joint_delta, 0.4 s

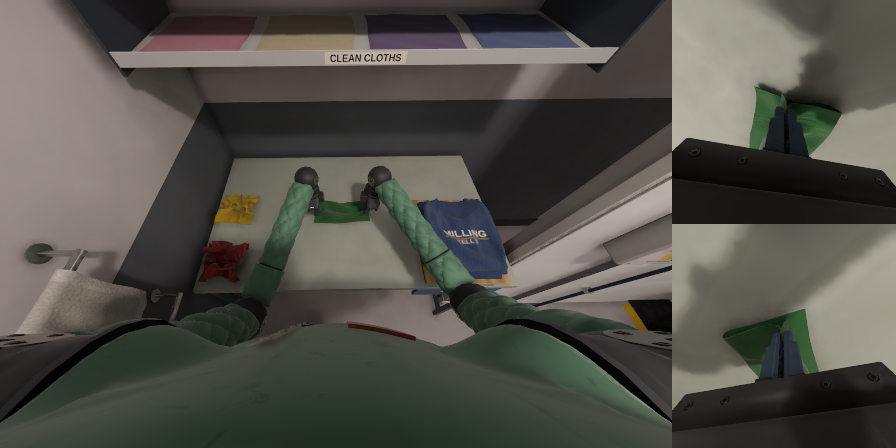R joints 19 19 -30 94 32 -97 -60, 710 -137 837, -1 13 -99, -100 -1 1, 3. L joints 14 4 -18 93 15 -103 -68, 707 81 838, -1 -13 -99, 100 1 -1, 3. Torso joints 920. Base. Head 0 58. Camera 131 -2 1664, 52 0 -85, 0 -100 0

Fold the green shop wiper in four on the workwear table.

R501499498495502491502503 L502499499494502490502497 B500500500 E500499
